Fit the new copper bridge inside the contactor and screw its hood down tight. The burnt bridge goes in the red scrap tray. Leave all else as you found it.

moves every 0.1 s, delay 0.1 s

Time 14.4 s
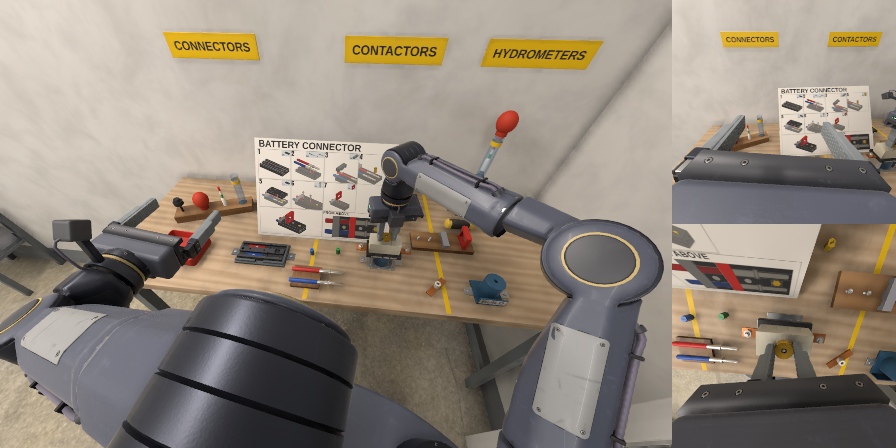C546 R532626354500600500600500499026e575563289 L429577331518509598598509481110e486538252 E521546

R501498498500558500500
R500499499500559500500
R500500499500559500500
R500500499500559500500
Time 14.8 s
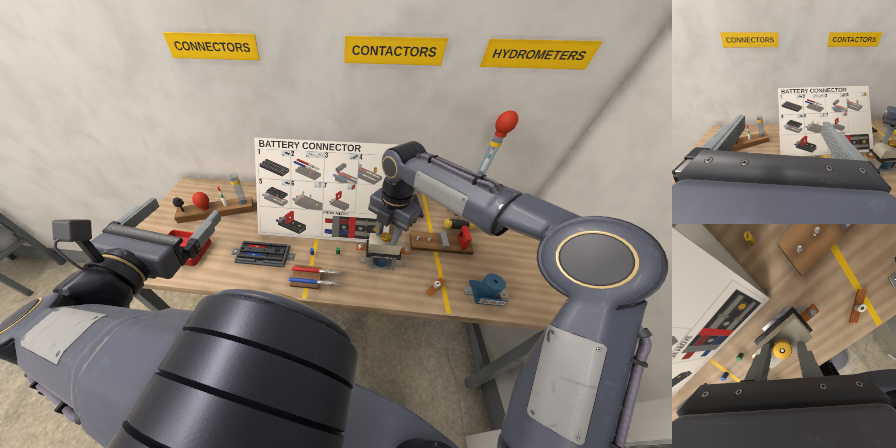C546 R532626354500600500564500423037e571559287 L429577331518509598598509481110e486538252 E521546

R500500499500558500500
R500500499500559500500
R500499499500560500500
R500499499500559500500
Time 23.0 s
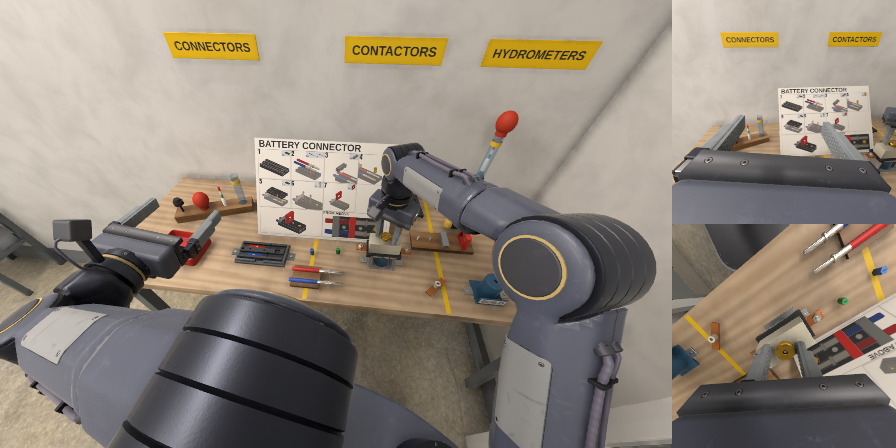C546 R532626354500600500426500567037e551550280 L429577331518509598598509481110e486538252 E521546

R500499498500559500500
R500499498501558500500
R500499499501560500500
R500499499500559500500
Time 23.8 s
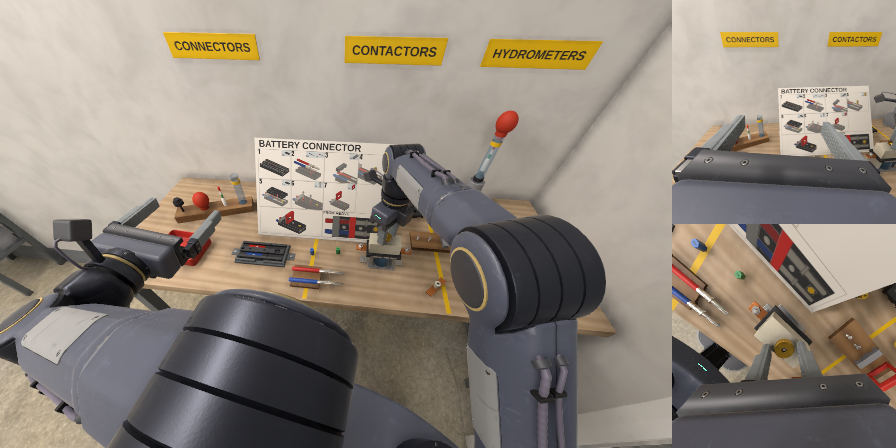C546 R532626354500600500580500560037e538550278 L429577331518509598598509481110e486538252 E521546

hold
hold
R501499499500492500485
R501499499500483500500
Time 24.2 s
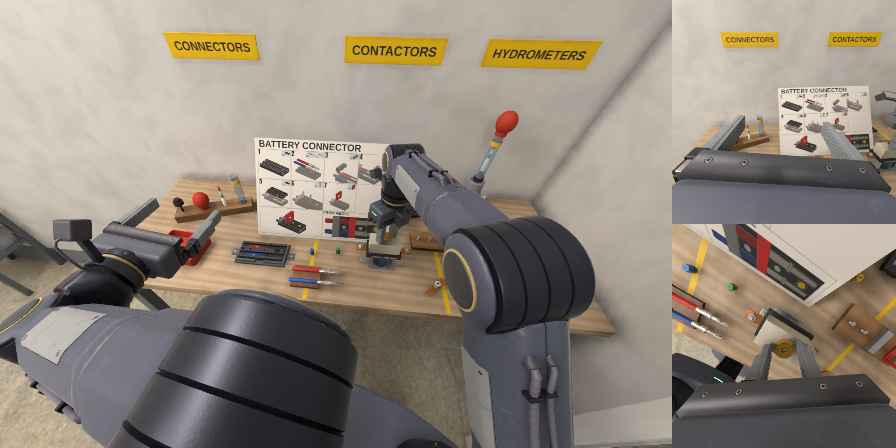C546 R532626354500600500587500550037e537550278 L429577331518509598598509481110e486538252 E521546

R501499499501466500500
R500499499501450500500
R500499498500442500500
R499499498499441500500
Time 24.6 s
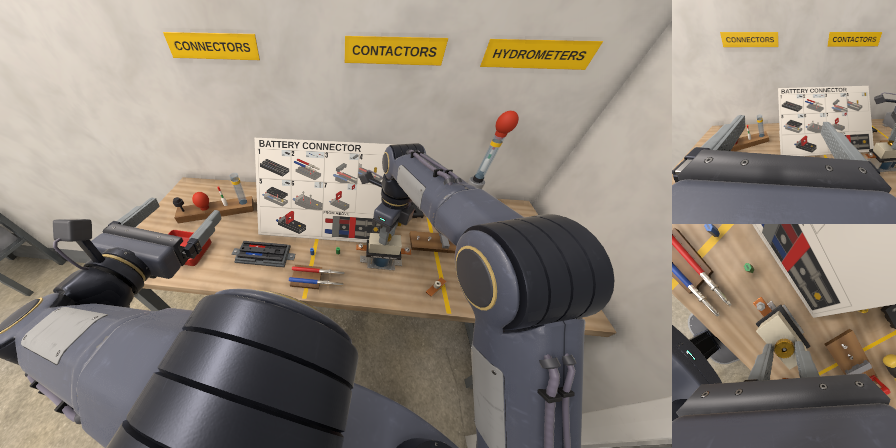C546 R532626354500600501553499585027e541549278 L429577331518509598598509481110e486538252 E521546

R499499498499441500500
R499499497500441501500
R499499497499440501500
R499499496499441500500
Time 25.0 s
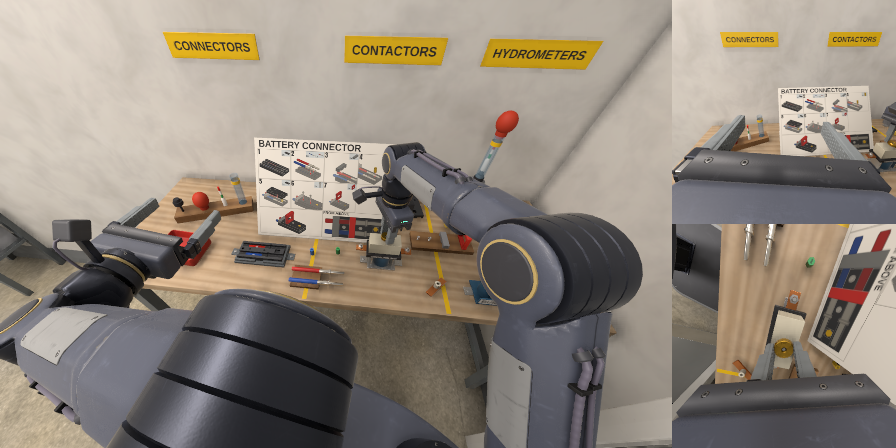C546 R532626355500600501467499594027e548549279 L429577331518509598598509481110e486538252 E521546

R499499496499441500500
R499499495499440500500
R500499495499441500500
R500499495499440500500
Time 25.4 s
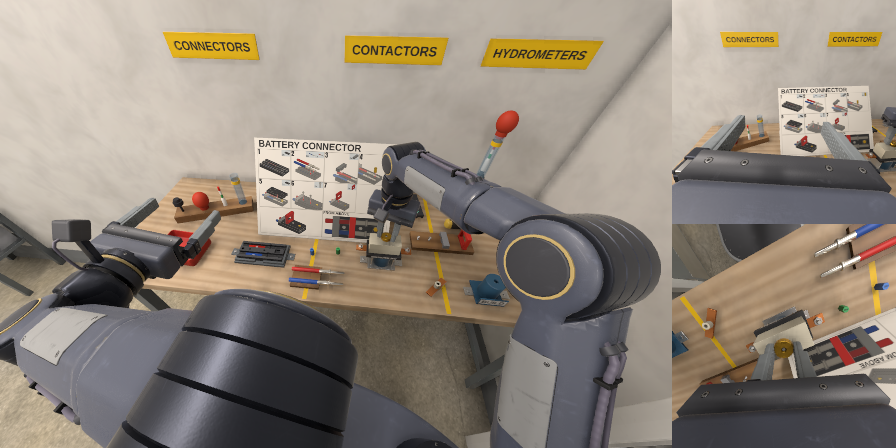C546 R532626355500600502406499534027e554550280 L429577331518509598598509481110e486538252 E521546

R501499495499441499500
R501499495499441499500
R502499495498441499500
R502499495499441499500
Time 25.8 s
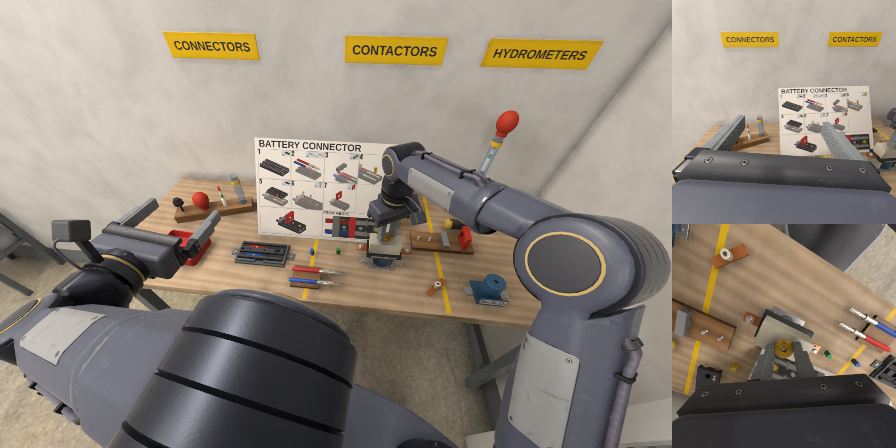C546 R531626355499600502414500448027e560552282 L429577331518509598598509481110e486538252 E521546

R502499495499440499500
R503499496499441499500
R503499496499441499500e514509506
R503499497500441499500e514509506
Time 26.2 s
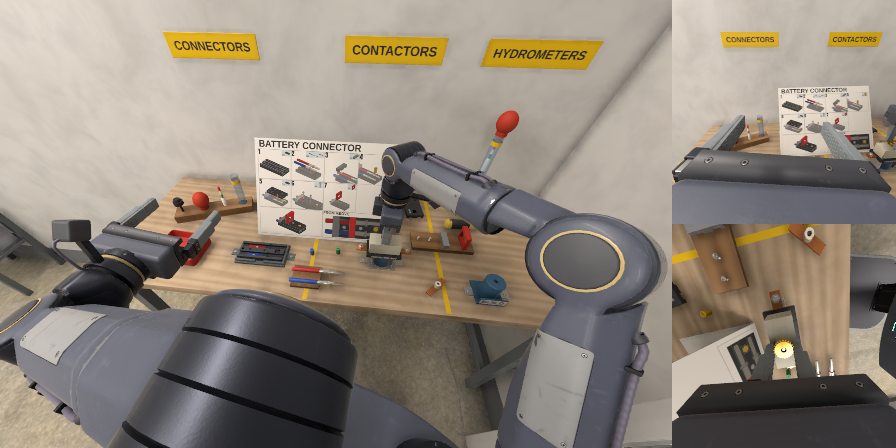C546 R531626354499600501487501401027e565555284 L429577331518509598598509481110e486538252 E521546

R503499497500440499500
R503498498500441499500
R503498498500441499500
R502497498500441499500
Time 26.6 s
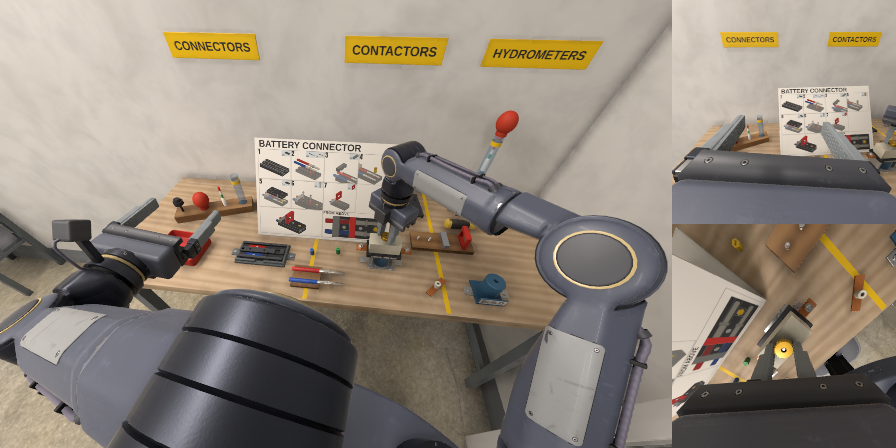C546 R531626354499600500569501428027e570558286 L429577331518509598598509481110e486538252 E521546

R502497498500440499500
R502496499500444500500
R501496499500466500500
R501496499501488500500
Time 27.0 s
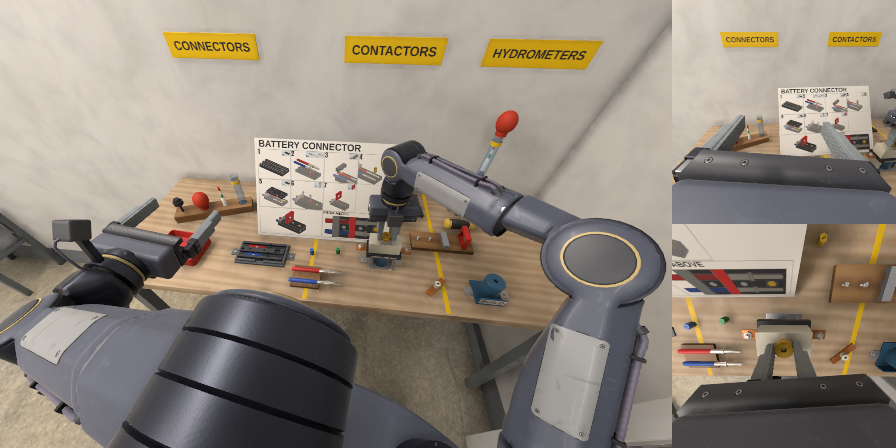C546 R532626354500600500600500506027e574562288 L429577331518509598598509481110e486538252 E521546

hold
hold
R500499499500500500500
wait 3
R500498499500507500511
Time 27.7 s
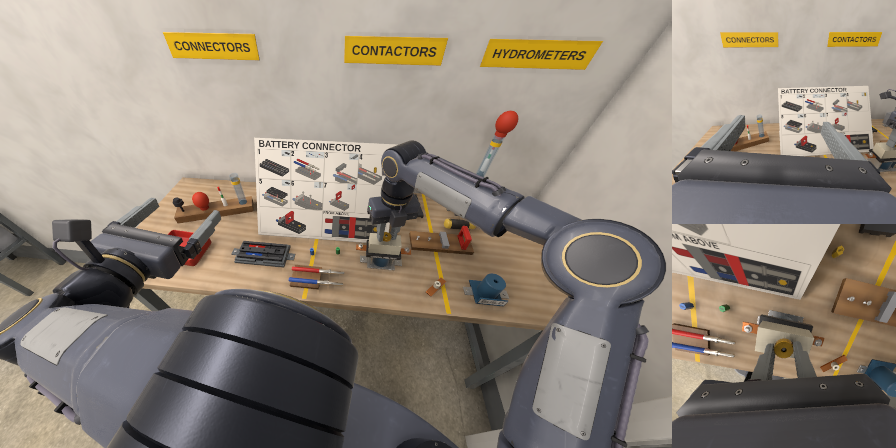C546 R532626354500600500599500517027e575562289 L429577331518509598598509481110e486538252 E521546

R500497499500517500500
R501498499500535500500
R501498499500550500500
R500500499500558500500
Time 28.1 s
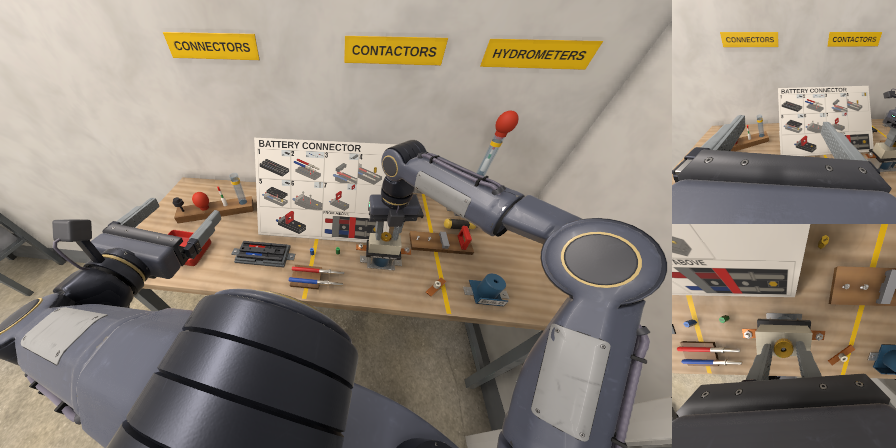C546 R532625354500600500599500490038e573561288 L429577331518509598598509481110e486538252 E521546

R499500499500559500500
R500501498500559500500
R500501499500558500500
R500500499500558500500
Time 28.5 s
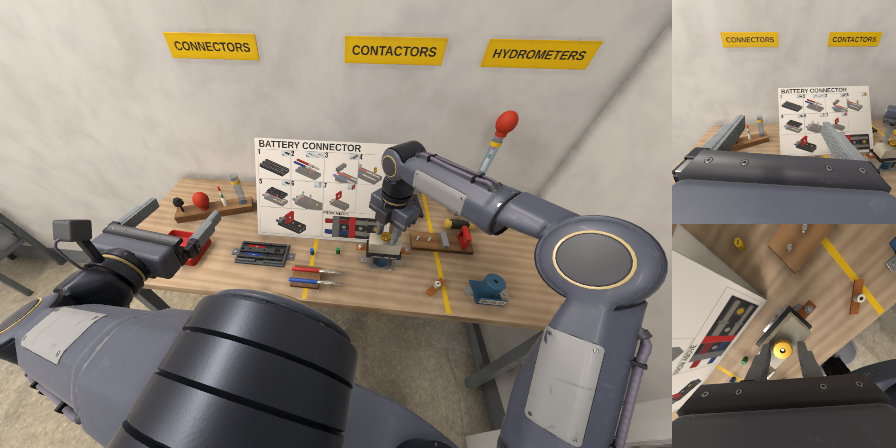C546 R532626354500600500554500416038e569557286 L429577331518509598598509481110e486538252 E521546

R500499499500560500500
R500499499500560500500
R500499499500560500500
R500499499500559500500
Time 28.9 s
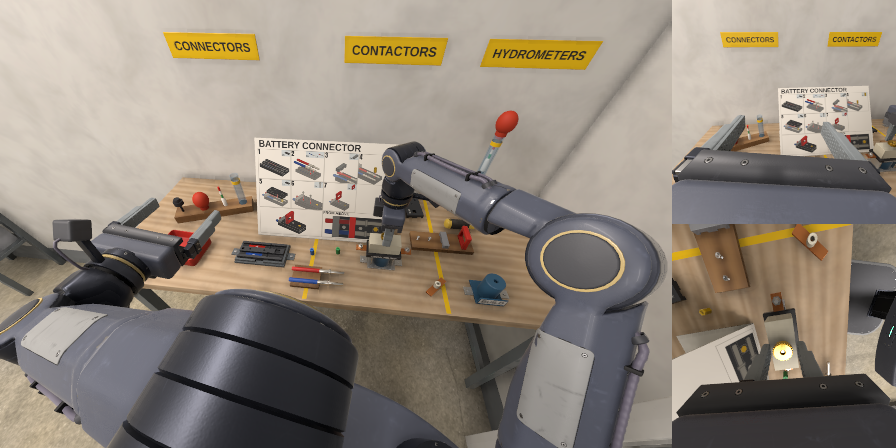C546 R532626354500600500470500405038e564554284 L429577331518509598598509481110e486538252 E521546

R500499499500560500500
R500499499500559500500
R500499499500559500500
R500499499500559500500
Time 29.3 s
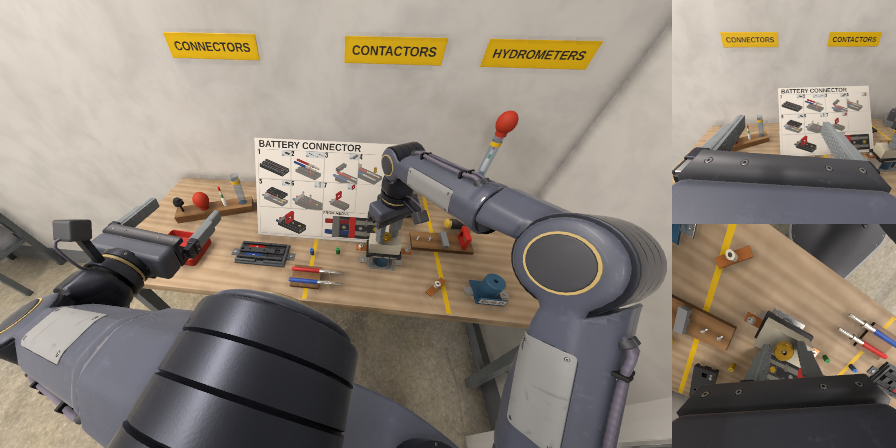C546 R532626354500600500407500463038e558552282 L429577331518509598598509481110e486538252 E521546

R500499499500558500500
R500500499500560500500
R500500499500560500500
R500499499501558500500
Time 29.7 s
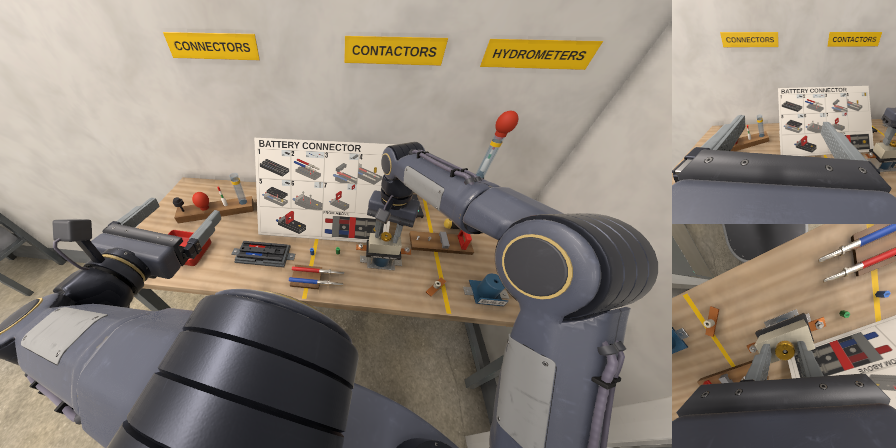C546 R532626354500600500414500550038e552550281 L429577331518509598598509481110e486538252 E521546

R500499499501559500500
R500499498500560500500
R501499499500560500500
R500499499500559500500
